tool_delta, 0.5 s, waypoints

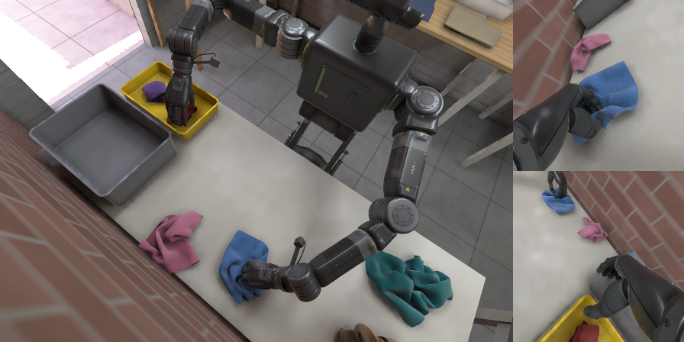R -189 710 547, 0 100 0, -24 0 -97, 75, tips 15 1 125, 21 91 126, 4 91 125, -12 92 122, -27 91 108. L 67 876 49, -2 100 0, 98 2 -21, 5, tips 16 -44 118, 21 -62 123, 4 -65 123, -12 -67 121, -27 -70 109. Base. Camera 892, 6 90 42, 100 -7 0

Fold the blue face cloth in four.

R500500500500500500501t500500500i500500500m500500500r500501499l499502499 L501495503499500500495t502483493i499516496m500509499r500508500l500509500 B500500500
